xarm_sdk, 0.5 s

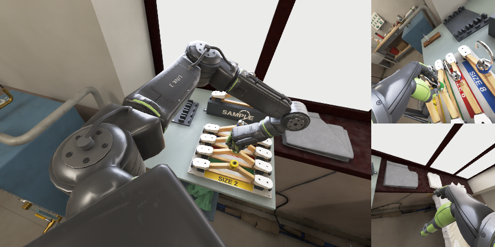R 579 -114 399, 0 0 -100, 100 0 0, 96, tips 15 -12 123, 21 106 124, 4 106 125, -13 107 122, -28 104 102. L 433 233 124, 0 0 -100, 69 -73 0, 16, tips 15 -31 124, 24 -63 125, 6 -60 124, -10 -43 56, -22 -42 51. Base. Head 54 48. Camera 71 64 639, 39 54 -74, 81 -59 0
right.set_servo_cartesian([578.7, -113.8, 399.0, -179.9, 0.1, 90.0])
right.set_gripper_position(850)
right.move_thumb(14.9, -12.0, 123.1)
right.move_index(21.1, 105.6, 124.2)
right.move_middle(3.9, 106.3, 125.3)
right.move_ring(-12.5, 106.7, 121.6)
right.move_little(-28.2, 104.4, 102.2)
left.set_servo_cartesian([432.9, 232.6, 124.4, 179.9, 0.1, 43.5])
left.set_gripper_position(140)
left.move_thumb(15.2, -30.7, 123.9)
left.move_index(24.5, -63.2, 125.5)
left.move_middle(6.0, -59.8, 124.2)
left.move_ring(-10.2, -42.6, 55.8)
left.move_little(-21.9, -42.0, 50.9)
base.move(0.0, 0.0, 0.0)
head.move(54.1, 47.8)

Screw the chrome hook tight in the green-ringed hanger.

right.set_servo_cartesian([578.6, -114.0, 399.0, -179.9, 0.1, 90.0])
left.set_servo_cartesian([433.7, 232.6, 125.7, 179.8, 0.1, 43.7])
left.set_gripper_position(295)
left.move_thumb(15.1, -20.4, 123.9)
left.move_index(24.2, -73.7, 125.4)
left.move_middle(6.0, -71.6, 124.6)
left.move_ring(-10.2, -42.6, 57.8)
left.move_little(-21.4, -41.0, 52.9)
